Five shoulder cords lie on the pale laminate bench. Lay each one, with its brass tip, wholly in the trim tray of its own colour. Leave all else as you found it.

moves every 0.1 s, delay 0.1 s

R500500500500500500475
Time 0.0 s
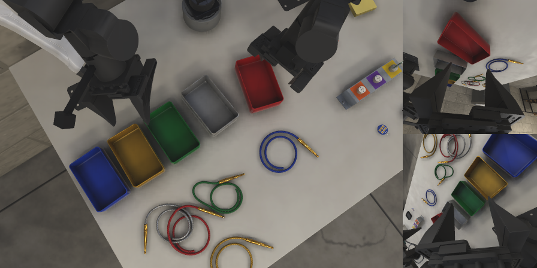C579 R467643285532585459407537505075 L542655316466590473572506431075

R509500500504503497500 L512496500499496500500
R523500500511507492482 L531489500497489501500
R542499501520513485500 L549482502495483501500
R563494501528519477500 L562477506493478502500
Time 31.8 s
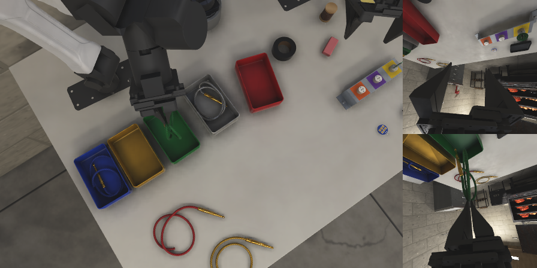C579 R485637284517569429598498521004 L584641326492581442598497483075

R506552503
R504549506502498497500
R501544509501498495500
R499540511
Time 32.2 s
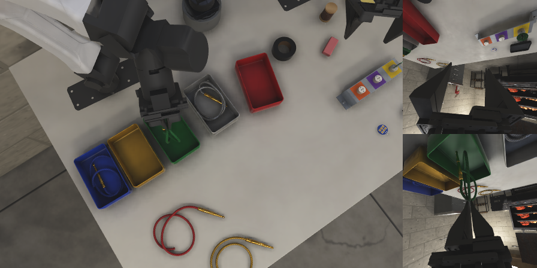C579 R484654285515571431598501522004 L584641326492581442598497483075

R498540511
R497540510501499495500
R495539507
R494536505
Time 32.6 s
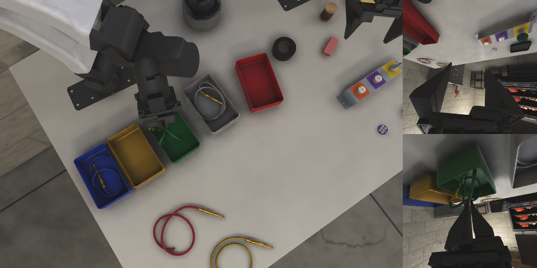C579 R481664288517571432597500523004 L584641326492581442598497483075

R494533503
R495530502500500496511
R498521501
R502512500
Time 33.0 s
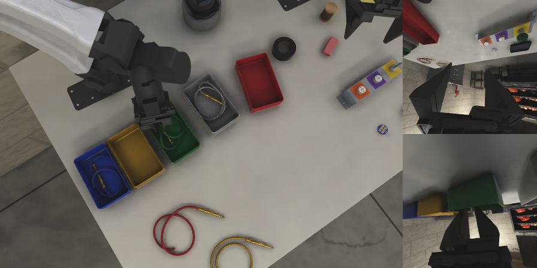C579 R477675289516571432597499523015 L584641326492581442598497483075

R503506500501499497500
hold
hold
hold
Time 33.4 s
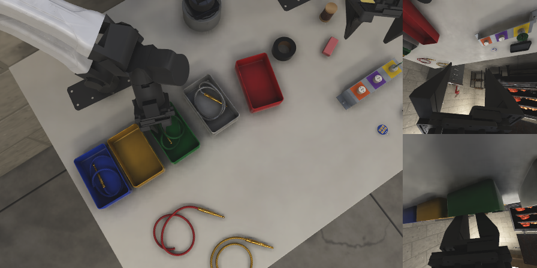C579 R478676289518571432597497522015 L584641326492581442598497483075

hold
hold
R504493500501499500505
R508479497501499500511
R512460491
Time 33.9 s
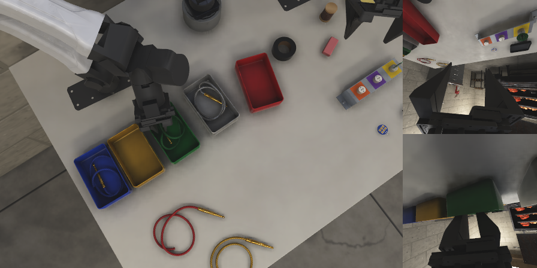C579 R478676289519571432597496523020 L584641326492581442598497483075

R516443482501500499506
R517442469500504500500
R516455459501509502508
R518478450501514505500
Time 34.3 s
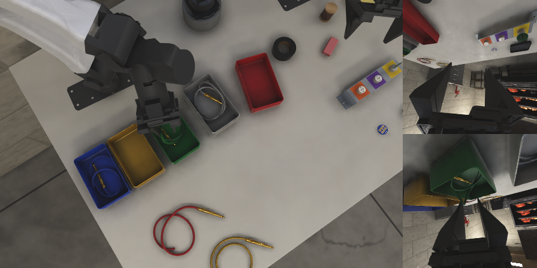C579 R484662284520569430598492520032 L584641326492581442598497483075

R522497444501519505500
R528506440500522503500
R534506435497525499500
R538502430494528497500
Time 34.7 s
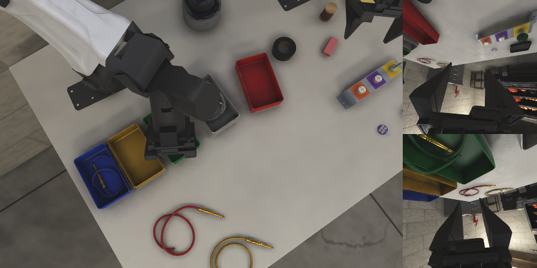C579 R488659269503572430600500504040 L584641326492581442598497483075

R539500427492529495503
R537501426491531496500
R531505427493531497500
R525510431494530500500
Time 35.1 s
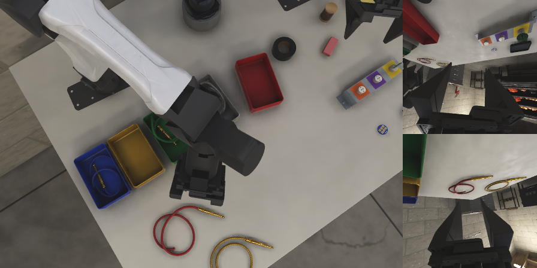C579 R501660249487570429598497480043 L584641326492581442598498483075

R519516436496528501500
R513522445497524503500
R507526456499519503500
R500522472500514504500
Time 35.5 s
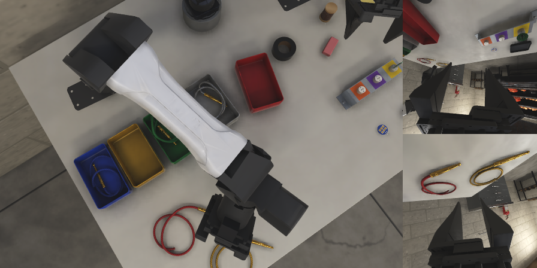C579 R513664226471567431589492455043 L584641326492581442598498483075

hold
hold
R493502498
hold
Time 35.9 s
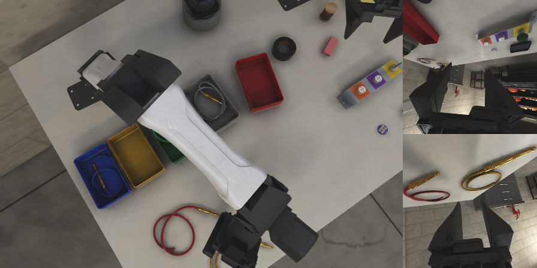C579 R513669221465567435585494448043 L584641326492581442598498483075

R496503496
R495513495500502502500
R493525493501503503500
R492534493
R493541493
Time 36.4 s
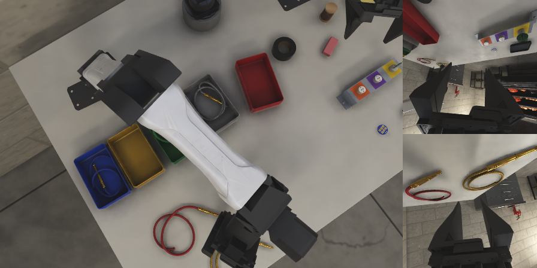C579 R512669222464567435585495447043 L584641326492581442598498483075

R494540496
R495535497500502502486
R497528497
R498523496
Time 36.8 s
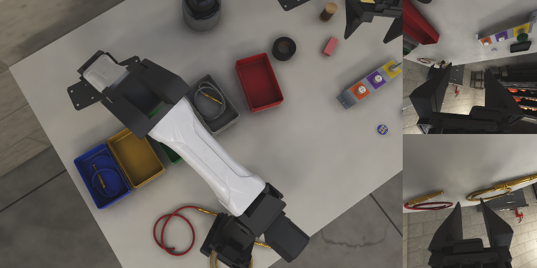C579 R511678221462567437584498446039 L584641326492581442598498483075

R497521496
R497521496500501501471
hold
hold
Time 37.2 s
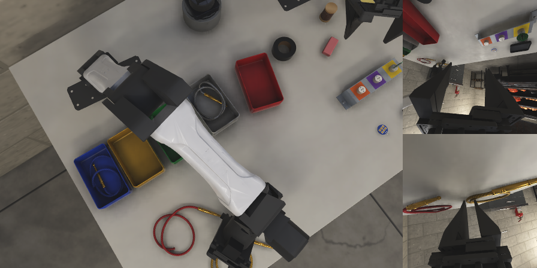C579 R512679220462567436584496446005 L584641326492581442598498483075

hold
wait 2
R498514498500501502500
R501506498498501504500
R508492498495500506500
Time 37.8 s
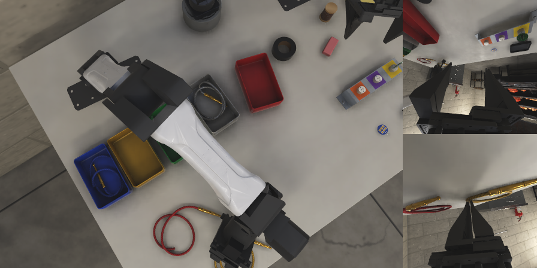C579 R512679220462566435584496446004 L584641326492581442598498483075

R515477498492498508500
R522456497488497511500
R527438499485495513500
R529427501484494515500
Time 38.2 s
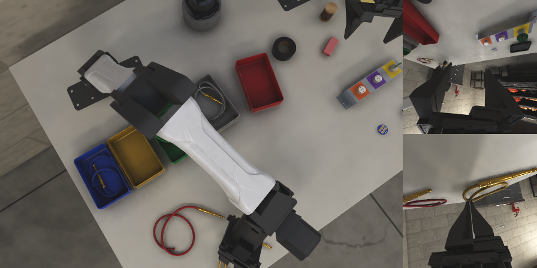C579 R517672219461561431586496448004 L584641326492581442598498483075

R523426503484493517500
R510431506487493520500
R496438509491491522500
R480447514496490522500
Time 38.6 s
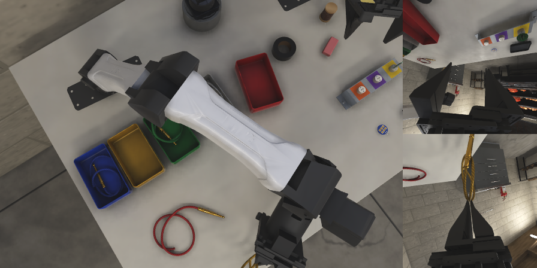C579 R528648220464545419589492456004 L584641326492581442598498483075

R468454521500488519500
R456454530502486513500
R449454536503486506500
R447463541505485501500
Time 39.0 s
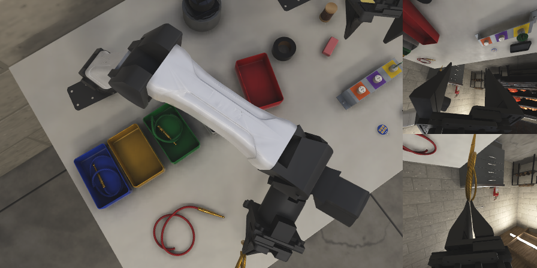C579 R518641226464541416593511465004 L584641326492581442598498483075

R448478546509485499500
R448494549512485500500
R447502551515485501500
R446504551516485501500
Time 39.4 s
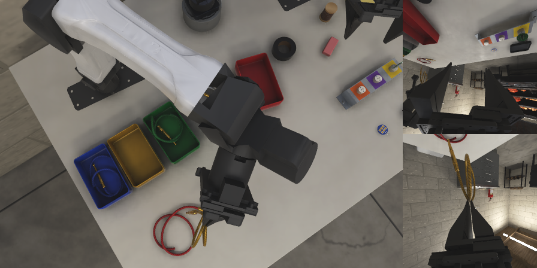C579 R500632240473545415596513476004 L584641326492581442598498483075

R445503550516485500500
R442503551516485501500
R440505553517485502500
R444508551517485504500
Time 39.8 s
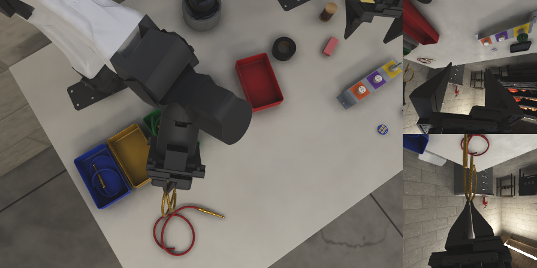C579 R482631255485556418599512490004 L584641326492581442598498483075

R451510546516486505500
R461511538515488505500
R470512531513490505500
R480511522511492505500
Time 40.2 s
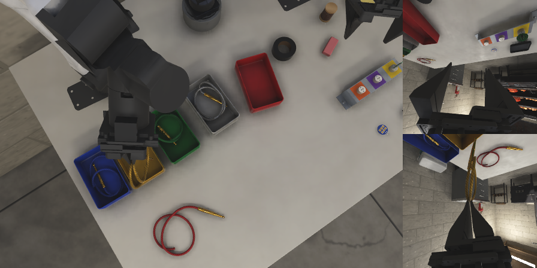C579 R470630265491562422599513499004 L584641326492581442598498483075

hold
hold
hold
hold
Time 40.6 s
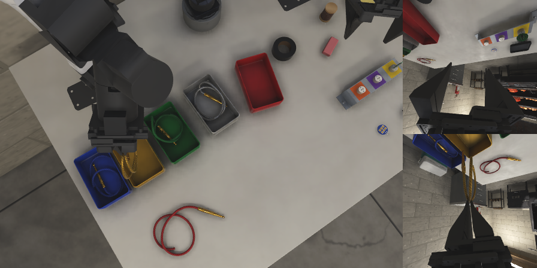C579 R467631268493566425599515504004 L584641326492581442598498483075

R496506505
hold
hold
hold
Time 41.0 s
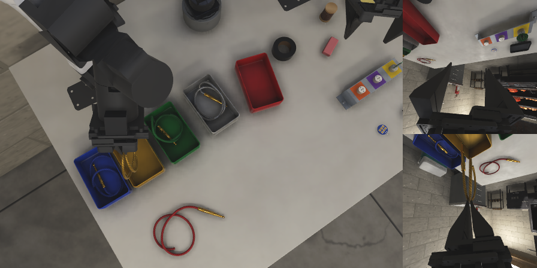C579 R467632268493567426599515505004 L584641326492581442598498483075

hold
R498520504
R499535503504498502500
R501551502
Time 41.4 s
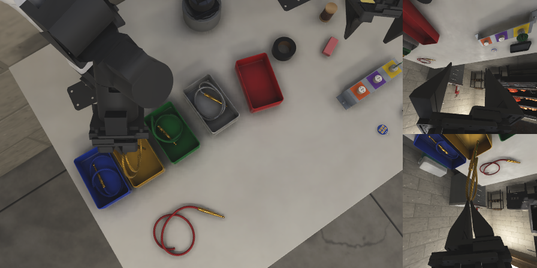C579 R466633269493567426599516505004 L584641326492581442598498483075

R504558501503498500500
R504556503502498498500
R502551507
R500546509
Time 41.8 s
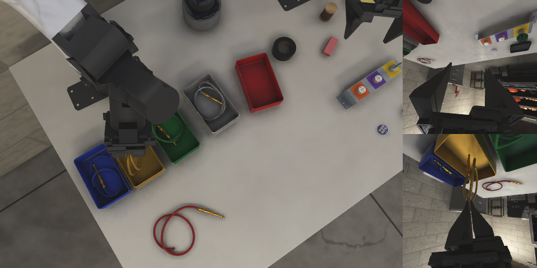C579 R465651271490571430598520506004 L584641326492581442598498483075

R498544509498499495500
R498544507499499495500
R499543504
R502541501
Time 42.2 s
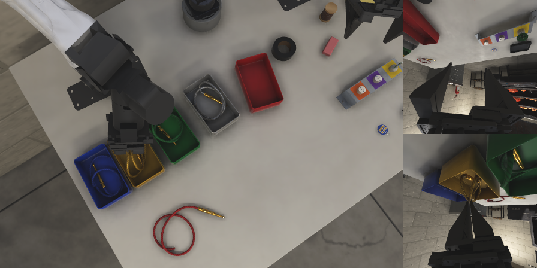C579 R462665275490572431598520507004 L584641326492581442598498483075

R505537499499499495511
R507526497
hold
hold
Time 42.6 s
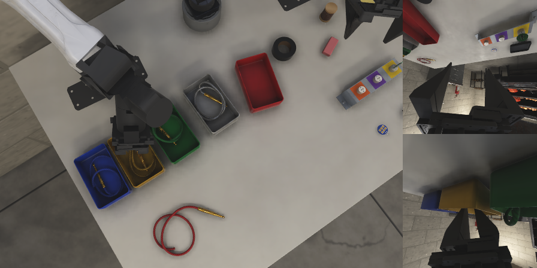C579 R461674275491571430598519507015 L584641326492581442598498483075

hold
hold
hold
hold
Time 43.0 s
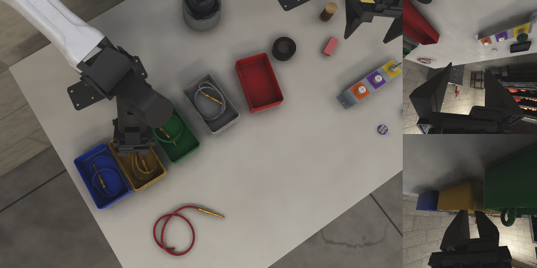C579 R462675274493570429599516506015 L584641326492581442598498483075

R505496500502499500505
R509484497502499500511
R512467491
R514452484502500500508
R515446475500504498500
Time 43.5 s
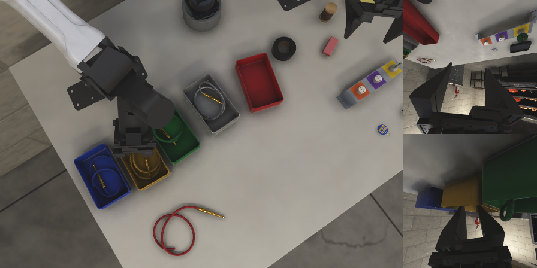C579 R463672273493571430598517507026 L584641326492581442598498483075

R511453470500508498507
R507474469500514498500
R505494470500518497500
R507506470499522496500
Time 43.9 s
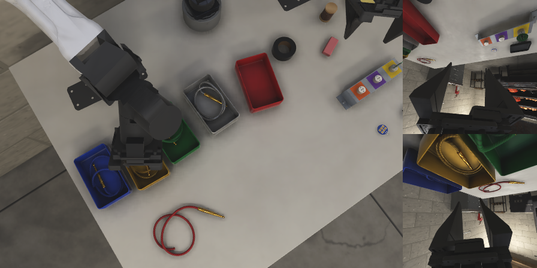C579 R469656264491568428599512500041 L584641326492581442598498483075

R509509466496526494500
R512506460492528492500
R514504454489529490500
R515506448488529489500
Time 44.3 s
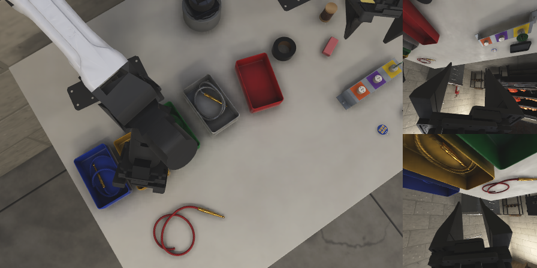C579 R470661257479571433598512482041 L584641326492581442598498483075

R515511444488529490500
R516515443489524491500
R516517446490519493500
R512512459492513494500
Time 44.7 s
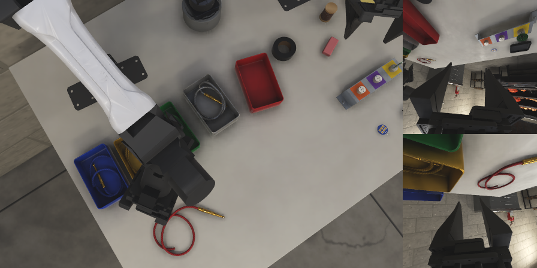C579 R474665244467569435591504458041 L584641326492581442598498483075

hold
hold
hold
R502507489498505495500
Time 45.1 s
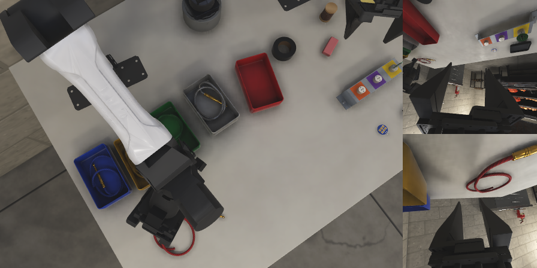C579 R477670236464568436587500450041 L584641326492581442598498483075

R502518488499507493500
R502526489500507493500
R504531491
R505529495
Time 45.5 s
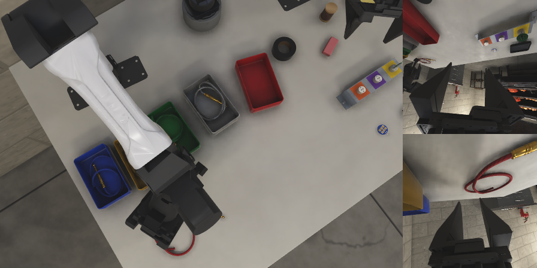C579 R477672234463568437585497447041 L584641326492581442598498483075

R505527498500502496489
R503524500
R503520500
hold
